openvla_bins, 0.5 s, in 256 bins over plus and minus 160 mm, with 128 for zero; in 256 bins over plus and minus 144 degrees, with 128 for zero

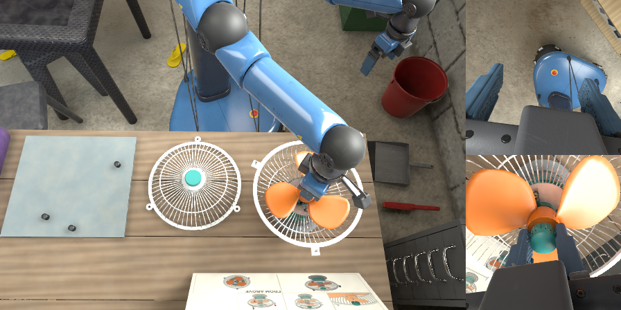R 177 74 774, -2 38 92, 60 -73 32, 31. L 427 -273 1005, -2 38 92, -82 52 -23, 94. Base. Camera 918, 2 -38 -92

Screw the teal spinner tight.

128 128 127 128 128 128 113 128 128 128 128 128 128 255 128 128 128
